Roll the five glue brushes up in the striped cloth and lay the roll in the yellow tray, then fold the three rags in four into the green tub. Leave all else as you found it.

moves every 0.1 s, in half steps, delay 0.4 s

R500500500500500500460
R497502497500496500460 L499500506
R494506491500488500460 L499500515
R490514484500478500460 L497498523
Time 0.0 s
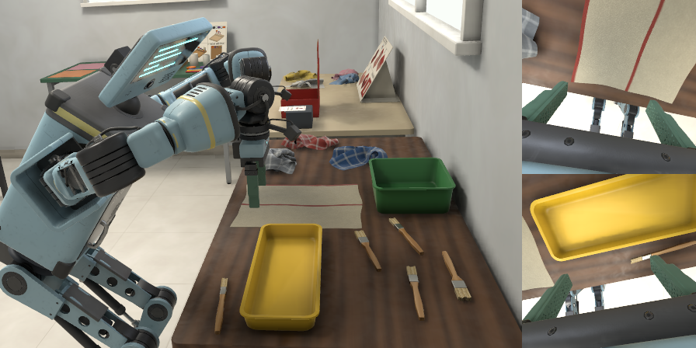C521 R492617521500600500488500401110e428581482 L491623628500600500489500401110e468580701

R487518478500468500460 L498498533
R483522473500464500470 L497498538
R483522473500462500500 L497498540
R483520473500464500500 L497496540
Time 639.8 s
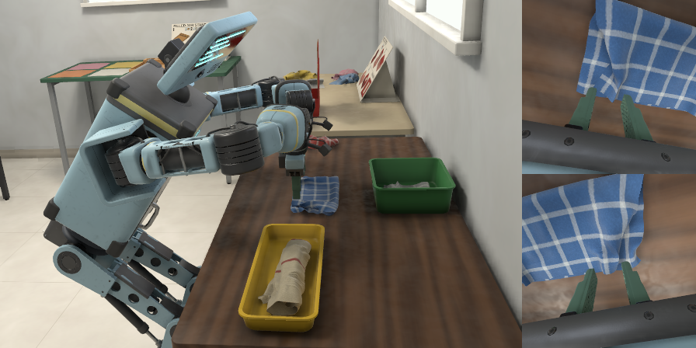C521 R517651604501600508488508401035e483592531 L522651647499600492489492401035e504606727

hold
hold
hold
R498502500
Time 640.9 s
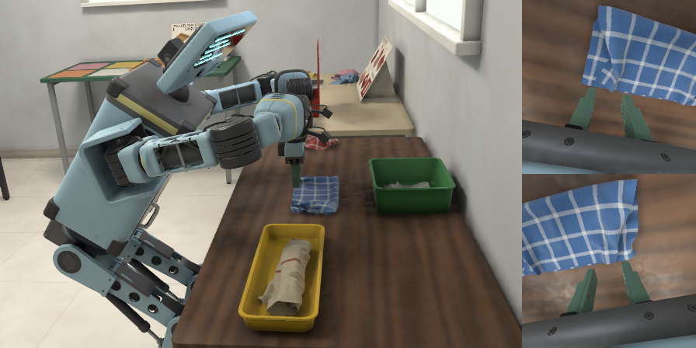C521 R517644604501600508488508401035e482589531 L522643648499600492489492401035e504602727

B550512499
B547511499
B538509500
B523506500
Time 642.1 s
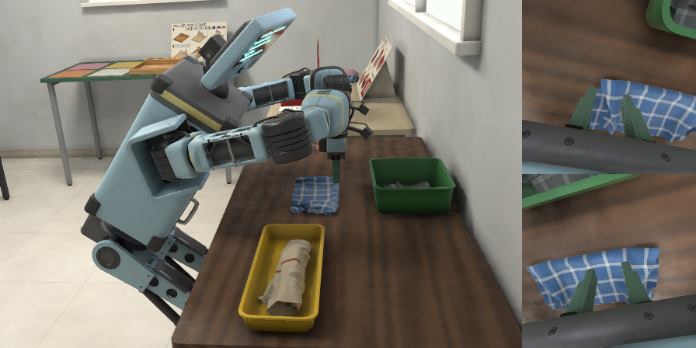C521 R545644607501600508488508401035e510589534 L550643651499600492488492401035e533602730

hold
R497500503500500500510 L501500504500508500505
R491500504 L502498508502516500500
R485500508498500500500 L501498512502524500500
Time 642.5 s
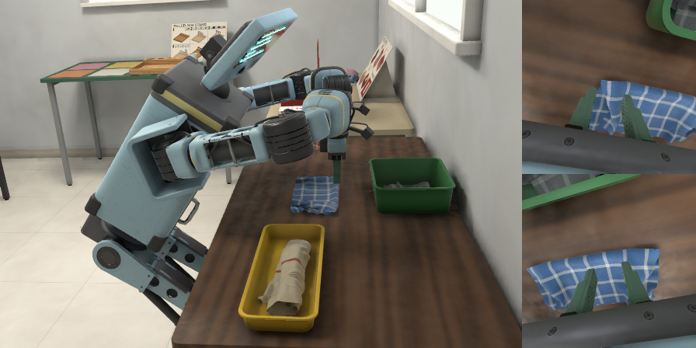C521 R545644607501600508488508401035e510589534 L550643651499600492488492401035e533602730

R481498509 L501498514501532498500
R478498511498500500500 L504498516501536498500
R478500511496500501500 L504498518502536500500
R480500511 L504498518502536500500
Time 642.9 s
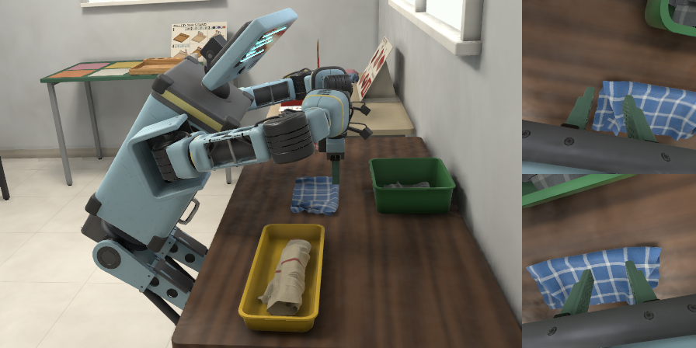C521 R544644608501600508488508401045e510589534 L551643652499600493480493402040e533602730

R480500511498500500500 L504498518501536498500
R480498511498500500500 L502498516503536497500
R480498511 L502498516504536499500
R480500511498500500500 L504496516502536500500e495494512
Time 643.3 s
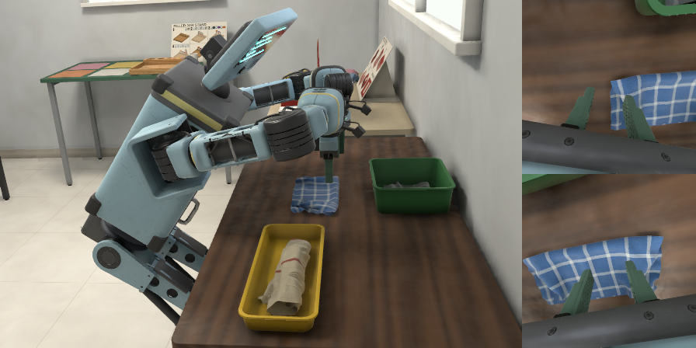C521 R539644610500600505488505401045e510588535 L551643656498600494455494411040e532603732

R480500511498500500500 L504496516501536498500
R480500511498498500500 L503498514501536498500
R480500511498500500500 L501500512502536500500
R482498510496500501500 L503498512504536499500
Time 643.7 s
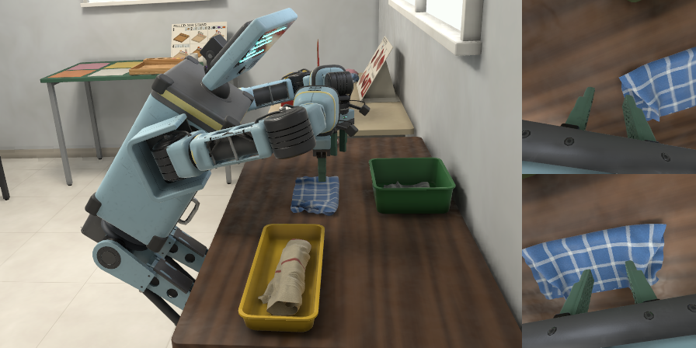C521 R535644612500600504488504401045e511587537 L552642659498600496433496426040e531603734

R482498512 L503498512503536497500
R485500514498500500500 L500500510501534498500
R485502514498500500500 L500500508502534500500
R485500514 L501500506502536500500
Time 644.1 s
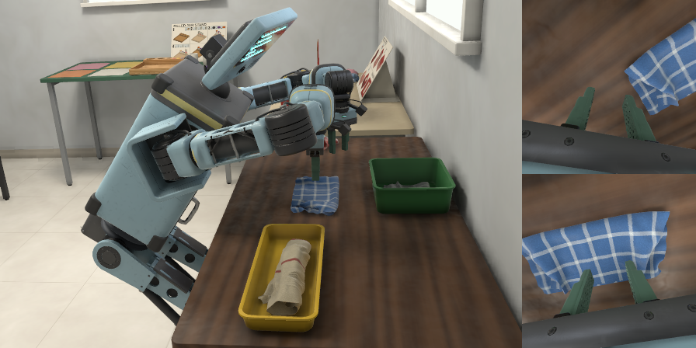C521 R531644615500600502488502401045e511586538 L552642662498600498415498447040e530603736

R487500513e501488512 L501500506500536500500
R488500511500500498500e501490512 L499500504500536500500
R490500511e503496514 L499500502500536500500
R491500512e503494512 L498500500500536500500
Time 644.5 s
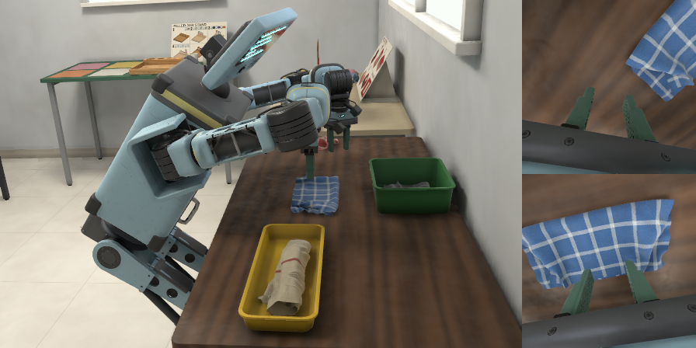C521 R527644618500600500488500401045e513585541 L553642664500600500404499471040e530604737

R491502512e503494512 L499500502500536502500
R491502512e505500511 L499500502500536502500
R493500514 L500502498498536500500
R493500514500500498500 L498504499498536500500
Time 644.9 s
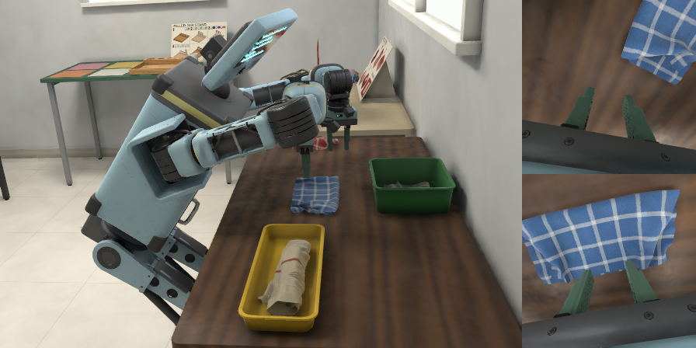C521 R525644620501600500488500401045e513583544 L553642665500600500400500499040e530604737

R493500514 L498502499500536502500e500498500
R493502514 L497502497500536502500
R495502514 L497502495500536500500
R495502514 L497504497500536500500
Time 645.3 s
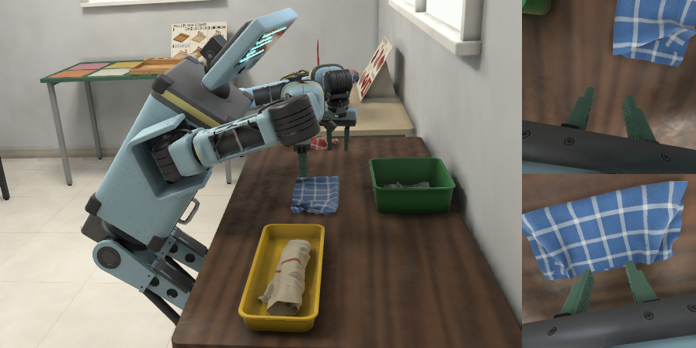C521 R523644623501600500488500401045e514582546 L552642665499600499403499526040e530605737

R495502515 L497502497500536500500e501490496
R495502515500500498500 L497502495499536502500e498476500
R495502514 L496502493499534502500
R495502514 L497504495500534500500
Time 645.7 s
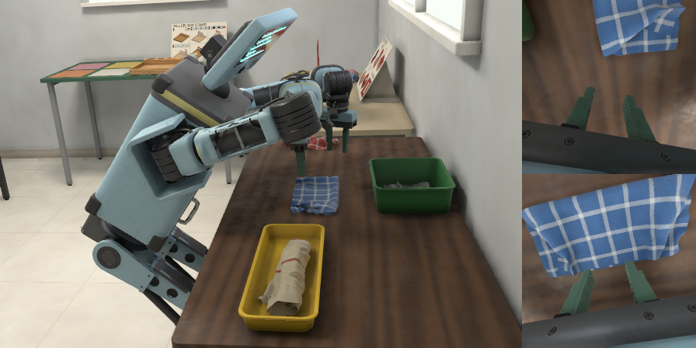C521 R522644626502600500488500401045e515582549 L552642664498600500414498551040e530605737

R497504513 L496506493500536500500
R497504515 L496504493498536500500
R497504515 L496504493499536502500
R498504517500500498500 L495506489500536502500
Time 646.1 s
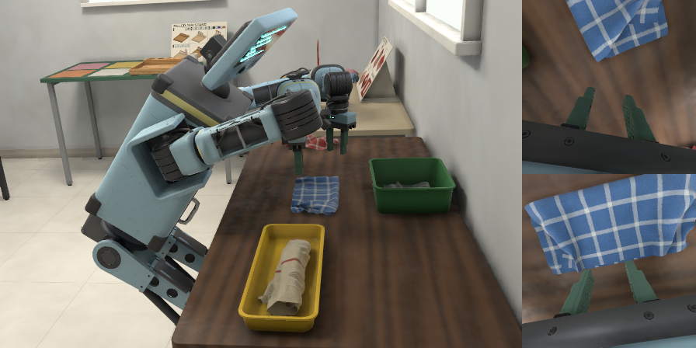C521 R520644629503600500488500401045e516581553 L551643663497600500431498572040e530603736

R497508521 L494508485500536500500
R499512529 L493512479498536500500
R501514537 L490516474499536502500
R503516538501500498500 L488520468499536502500e510508475
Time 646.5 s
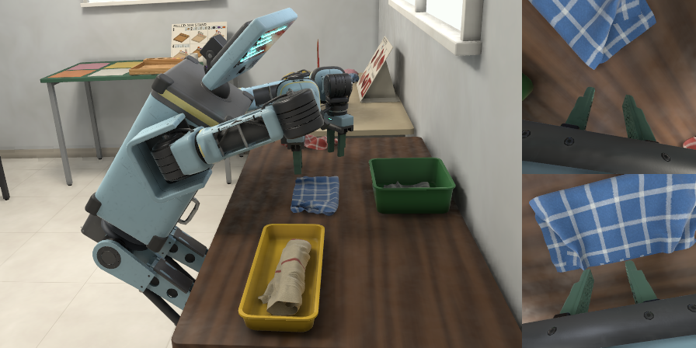C521 R520645633503600500488500401045e517582556 L550644662496600500453498588040e531604735

R505520538e507504539 L487522464498536500500e510504473
R507520539 L485522462498536500500
R507520537 L485522464498534500500
R505518530 L489520470499528502500
